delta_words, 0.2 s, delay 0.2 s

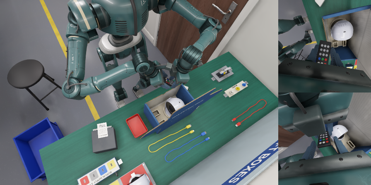R 146 655 384, 62 78 6, 9 0 -100, 58. L 183 672 389, -15 99 -2, 9 0 -100, 39. Base. Camera 897, 2 90 44, 100 -2 0

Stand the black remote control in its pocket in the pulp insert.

R left 1 tipaway 0 close 21 L right 0 close 7 B500500500
